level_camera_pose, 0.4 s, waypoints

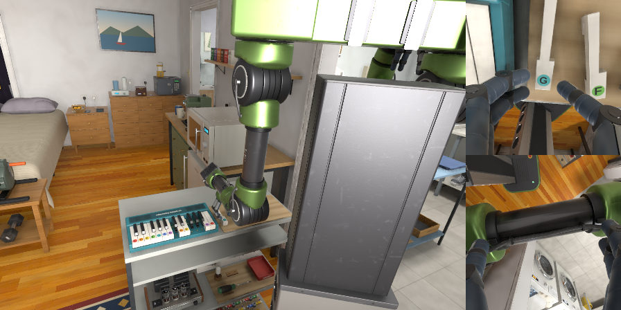R 521 30 824, 0 100 0, 15 0 99, 126, tips 0 -75 146, 12 74 147, -12 74 147. L 6 733 1036, 0 100 0, 91 0 42, 31, tips 0 25 145, 12 -23 146, -12 -23 146. Base. Camera 1641, 2 38 92, 100 -6 0
R630507456500600500515500599126t500500500i500500500m500500500 L501683509500600500591500542031t500500500i500500500m500500500 B500500500

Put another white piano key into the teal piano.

L501688510500600500591500542031
